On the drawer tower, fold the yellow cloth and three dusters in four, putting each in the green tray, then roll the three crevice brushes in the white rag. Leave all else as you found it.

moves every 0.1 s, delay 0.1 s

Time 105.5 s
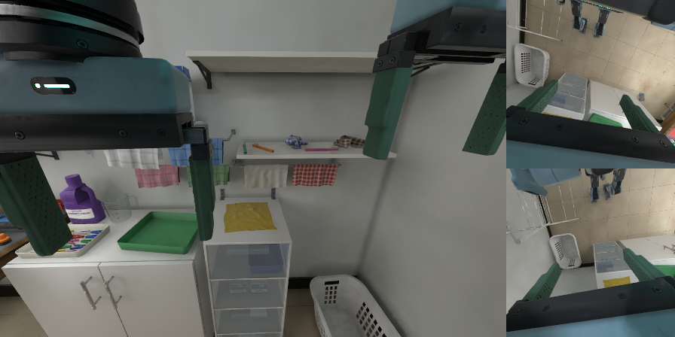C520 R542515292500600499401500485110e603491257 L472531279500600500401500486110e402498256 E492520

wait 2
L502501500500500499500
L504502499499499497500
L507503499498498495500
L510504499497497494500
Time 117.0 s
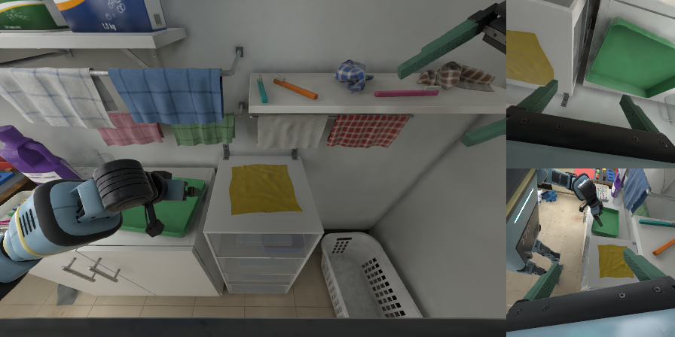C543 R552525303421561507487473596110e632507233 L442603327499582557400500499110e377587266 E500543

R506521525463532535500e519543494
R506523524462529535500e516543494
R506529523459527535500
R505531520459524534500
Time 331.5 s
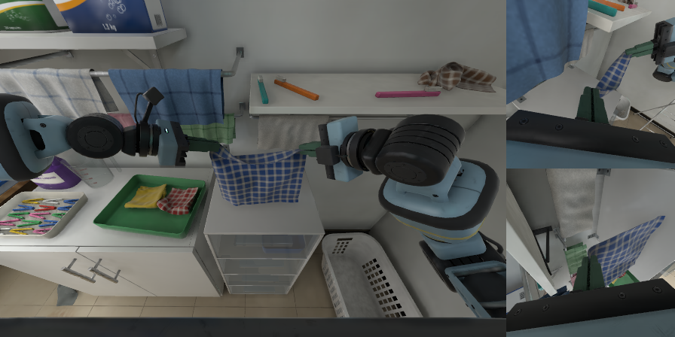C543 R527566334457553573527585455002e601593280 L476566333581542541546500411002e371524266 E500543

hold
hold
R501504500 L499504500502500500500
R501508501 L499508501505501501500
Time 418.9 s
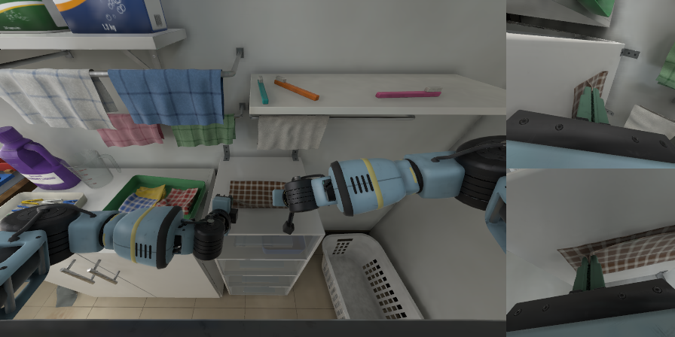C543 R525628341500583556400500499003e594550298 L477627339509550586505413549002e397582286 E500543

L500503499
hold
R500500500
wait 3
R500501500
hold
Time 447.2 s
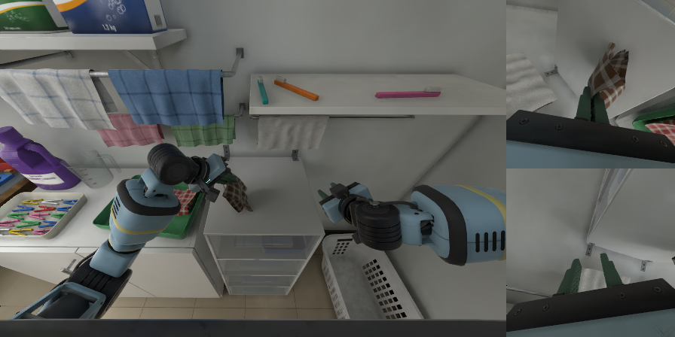C543 R555607337496553585415543469035e626547274 L480601340548574547425562479003e414611272 E500543

L487481491498489505500
L487486493498488505500e499489511
L487491496498488504500e493488510
L485496498499488502500e486488506
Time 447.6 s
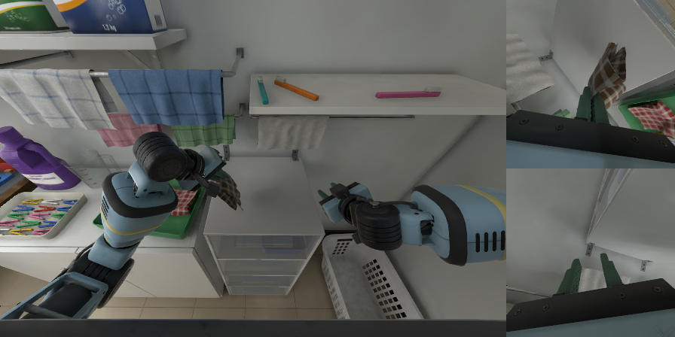C543 R555607337496553585415542469035e626547274 L474593336534577553426557465003e414607276 E500543

L484499500500488501500e482490502
L484500501501487500500e482491500
L483500502501487499500e487495498
L482500502501488499500
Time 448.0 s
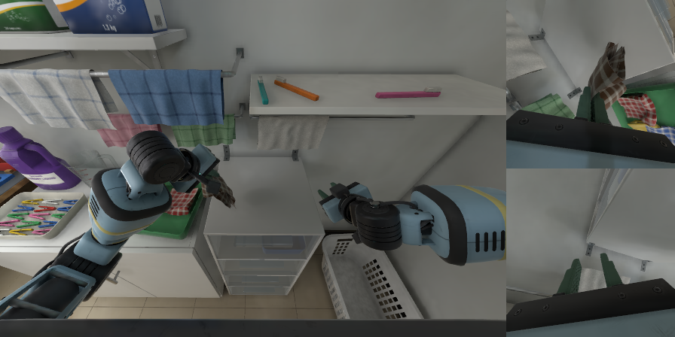C543 R555607337496553585415543469035e626547274 L468592336522578558433556451003e407602277 E500543

L480500503500487499500
L479500503500487499500
L479500503501487499500
L478500503501487500500
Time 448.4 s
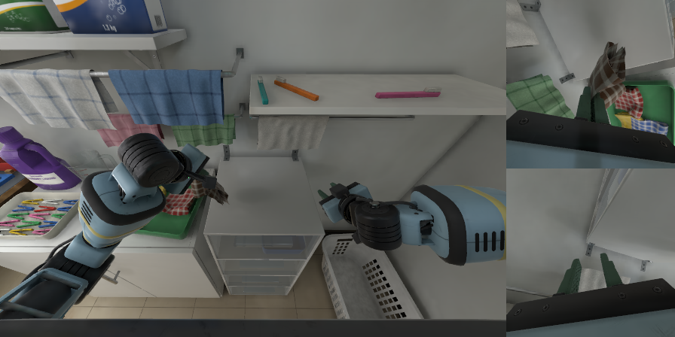C543 R555607337496553585415542469035e626547274 L459592337512577562444557440003e404603276 E500543

L478500503501487500500
L479500504501488499500
L478501504501488499500
L476501504501489500500
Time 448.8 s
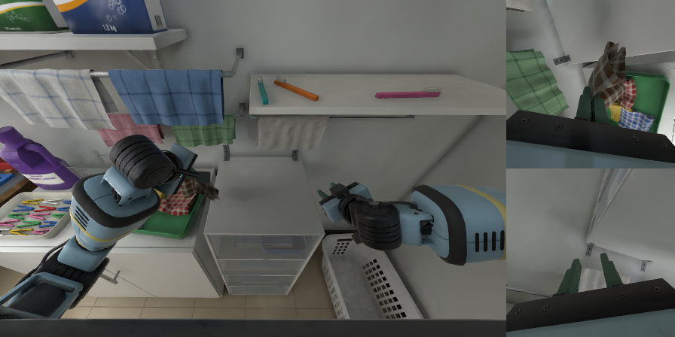C543 R555607337496553585415542469035e626547274 L450592338501576565457559432003e402603274 E500543

L475502504501490500500e488499494
L472503505501491500500e486498493
L471505506500491500500e486500491
L470506506500491499500
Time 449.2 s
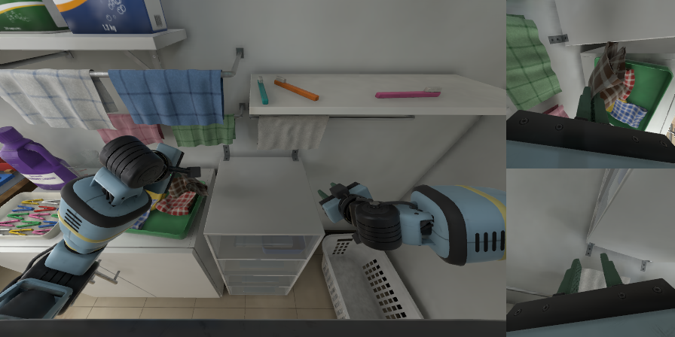C543 R555607337496553585415542469035e626547274 L439593340491575565468560427003e398603271 E500543

L471507507501491499500
L472509508501491500500
L474510508501491500500
L478509509501491500500
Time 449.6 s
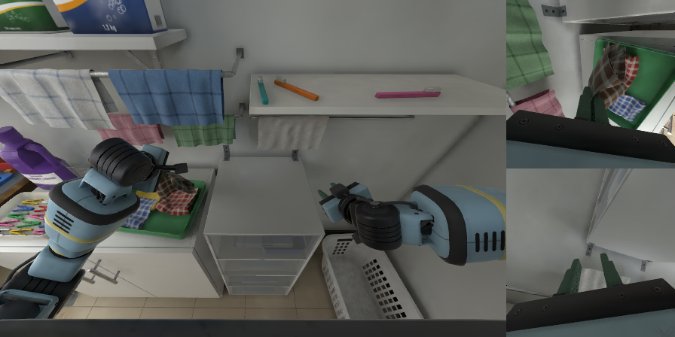C543 R555607337496553585415542469035e626547274 L427596342483575564478561423003e393604267 E500543

L482510509501491500500
L489511510501492500500
L494512512500493500500
L499513516e505499506
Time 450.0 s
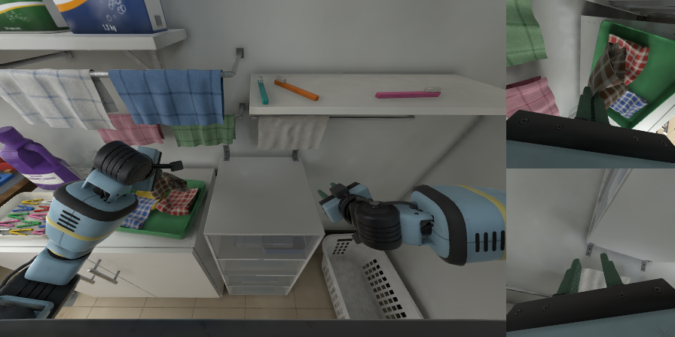C543 R555607337496553585415542469035e626547274 L419600346475574562488562422003e393605265 E500543

L502515520500498500500
L502517520500499500500
L503519516499500500500
L502520507
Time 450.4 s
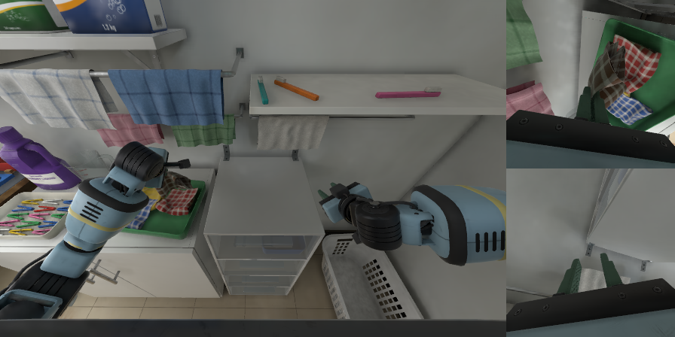C543 R555607337496553585415543469035e626547274 L419607354472575561492561421003e396605267 E500543

L500521498501500500500
L499523491
L498523487501500500500
L498522486
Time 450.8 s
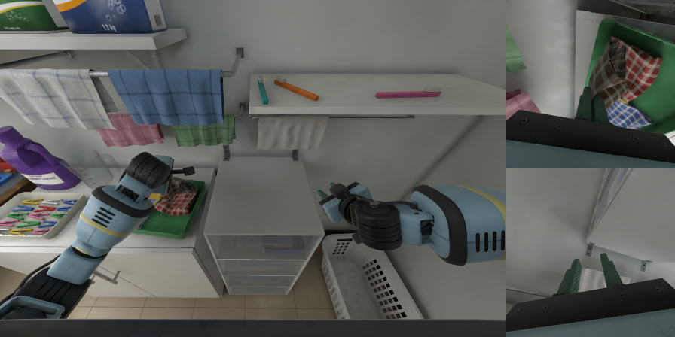C543 R555607337496553585415542469035e626547274 L419616354472574561491561421003e396608263 E500543

L498521486501500499500
L498520485
L498520484501500500500
L498519483
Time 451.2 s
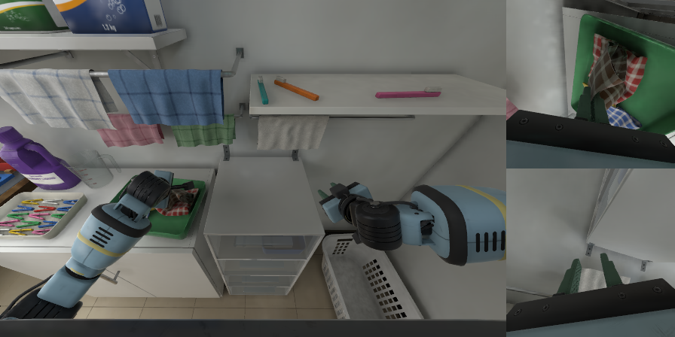C543 R555607337496553585415542469035e626547274 L418625348473574562492562422003e394612255 E500543

L498518483
L497518482501500500500
L497518482
L498518481
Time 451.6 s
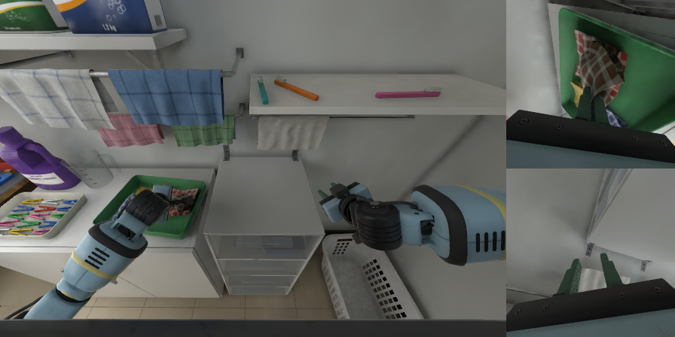C543 R555607337496553585415542469035e626547274 L418633341473573563491563423003e392615245 E500543

L498517482
L498517483
L498515484
L498511487
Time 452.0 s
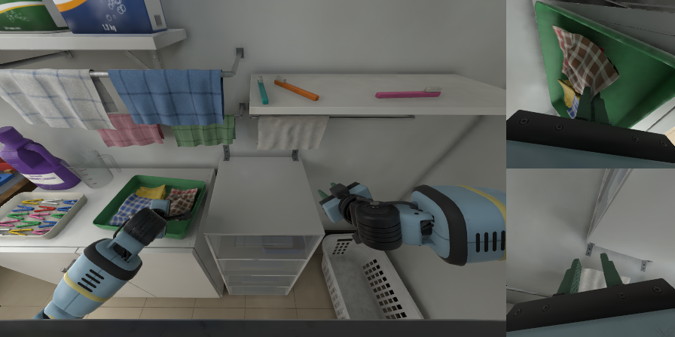C543 R555607337496553585415542469035e626547274 L417640333473573563491563423003e390617236 E500543

L498508490
L499504495
hold
hold
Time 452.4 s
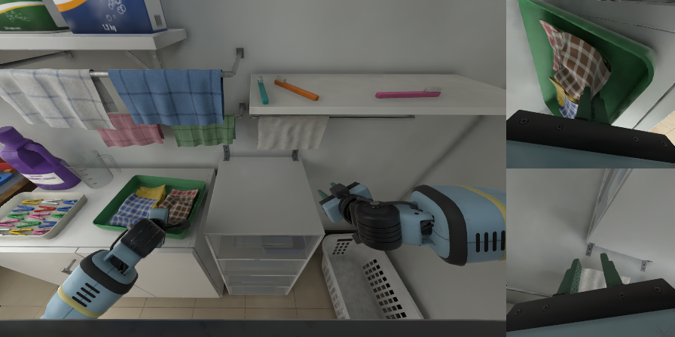C543 R555607337496553585415542469035e626547274 L416644329473573563491563423003e389617231 E500543

hold
hold
L500499501500500500519
L501498503
L501498503
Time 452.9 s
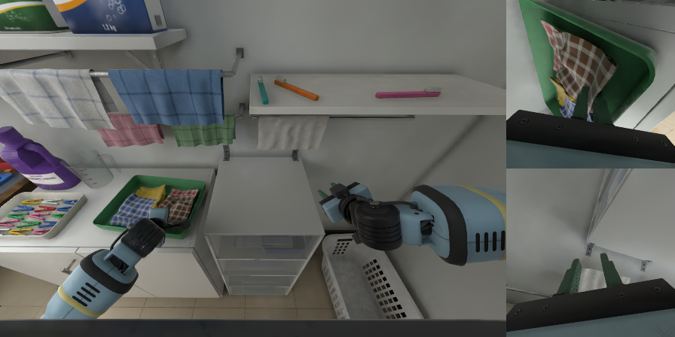C543 R555607337496553585415542469035e626547274 L416644329473573563491563423017e389617232 E500543

hold
hold
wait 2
L500497498
L501493495499500500503e496497501
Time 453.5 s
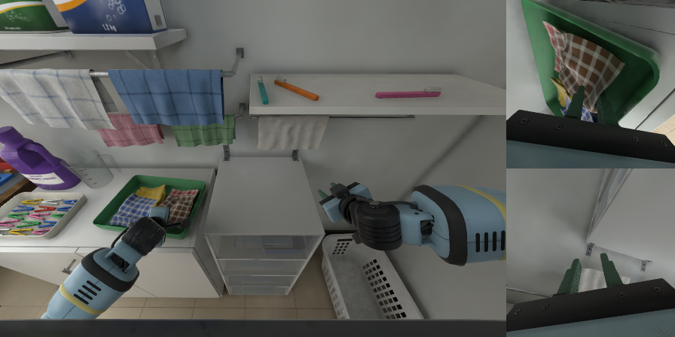C543 R555607337496553585415542469035e626547274 L416643330473573563491563423022e389617232 E500543

L503490492e496497501
L504488491
L505487488
L505484488
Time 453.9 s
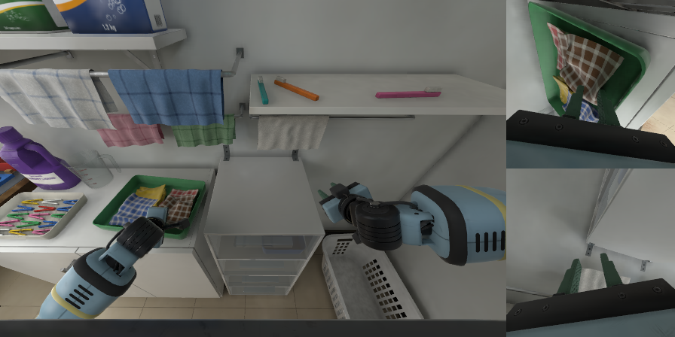C543 R555607337496553585415542469035e626547274 L418638326473573563491563423025e388616232 E500543

L505484488
L505484488499500500505
L504483488498500500500
L504481489497500501508e498497507
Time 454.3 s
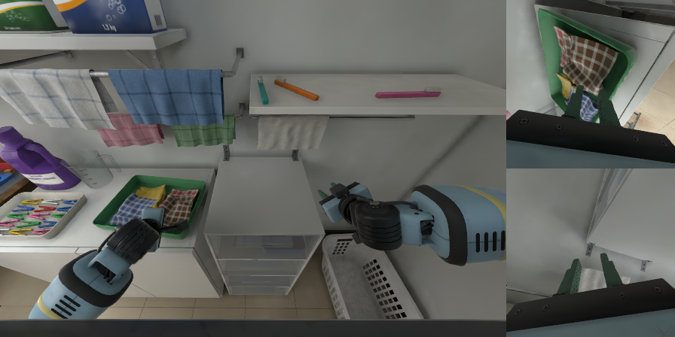C543 R555607337496553585415542469035e626547274 L420631321473574562491562422030e388616232 E500543

L504481490497500501500e499497510
L504482492
L504483495498502501500
L506483499498504501500
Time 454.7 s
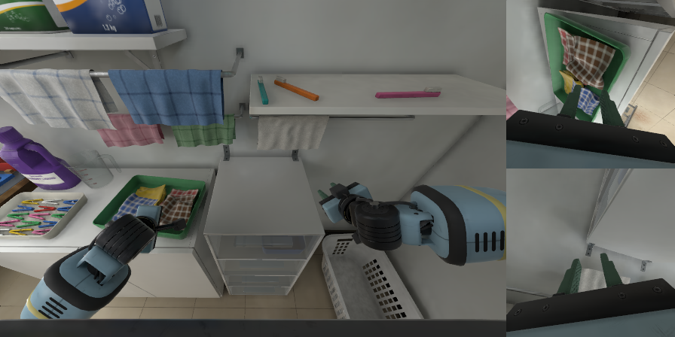C543 R555608337496553585415542469035e626547274 L422624317473576560490560420034e387616235 E500543

L508485502498506502500
L510485505498507502500
L512485507498507503500
L513486509498507503500
